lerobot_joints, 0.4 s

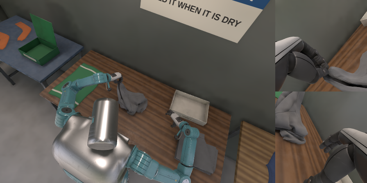R joints 20 55 8 114 92 -70 -30, 471 -302 172, 21 26 -94, 60 72 34, 80, tips 15 0 125, 21 94 126, 4 94 125. L joints 65 42 -37 129 43 -88 42, 522 161 256, 30 -9 -95, -91 28 -32, 0, tips 13 -45 122, 21 -53 124, 3 -53 124. Torso joints 276. Base. Camera -91 -226 1166, 54 20 -81, 47 -88 10
{"right_j1.pos": 19.6, "right_j2.pos": 54.9, "right_j3.pos": 7.6, "right_j4.pos": 114.1, "right_j5.pos": 91.5, "right_j6.pos": -70.2, "right_j7.pos": -29.5, "right_grip.pos": 83, "right_thumb_x.pos": 15.1, "right_thumb_y.pos": -0.2, "right_thumb_z.pos": 124.5, "right_index_x.pos": 21.1, "right_index_y.pos": 94.4, "right_index_z.pos": 125.6, "right_middle_x.pos": 4.1, "right_middle_y.pos": 94.3, "right_middle_z.pos": 125.3, "left_j1.pos": 64.9, "left_j2.pos": 42.3, "left_j3.pos": -37.4, "left_j4.pos": 128.7, "left_j5.pos": 43.0, "left_j6.pos": -88.3, "left_j7.pos": 42.1, "left_grip.pos": 0, "left_thumb_x.pos": 13.5, "left_thumb_y.pos": -44.6, "left_thumb_z.pos": 121.8, "left_index_x.pos": 21.3, "left_index_y.pos": -52.9, "left_index_z.pos": 124.3, "left_middle_x.pos": 3.4, "left_middle_y.pos": -53.2, "left_middle_z.pos": 123.9, "t1.pos": 276.4, "forward.pos": 0.0, "left.pos": 0.0, "turn_left.pos": 0.0}

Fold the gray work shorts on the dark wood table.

{"right_j1.pos": 19.6, "right_j2.pos": 54.9, "right_j3.pos": 7.6, "right_j4.pos": 114.1, "right_j5.pos": 91.5, "right_j6.pos": -70.2, "right_j7.pos": -29.5, "right_grip.pos": 83, "right_thumb_x.pos": 15.3, "right_thumb_y.pos": -0.5, "right_thumb_z.pos": 124.5, "right_index_x.pos": 21.1, "right_index_y.pos": 94.6, "right_index_z.pos": 125.6, "right_middle_x.pos": 4.1, "right_middle_y.pos": 94.3, "right_middle_z.pos": 125.3, "left_j1.pos": 59.5, "left_j2.pos": 47.3, "left_j3.pos": -35.8, "left_j4.pos": 125.7, "left_j5.pos": 43.6, "left_j6.pos": -83.4, "left_j7.pos": 39.9, "left_grip.pos": 0, "left_thumb_x.pos": 20.0, "left_thumb_y.pos": -74.7, "left_thumb_z.pos": 104.2, "left_index_x.pos": 19.5, "left_index_y.pos": -31.7, "left_index_z.pos": 113.0, "left_middle_x.pos": 5.0, "left_middle_y.pos": -42.9, "left_middle_z.pos": 118.4, "t1.pos": 276.4, "forward.pos": 0.0, "left.pos": 0.0, "turn_left.pos": 0.0}
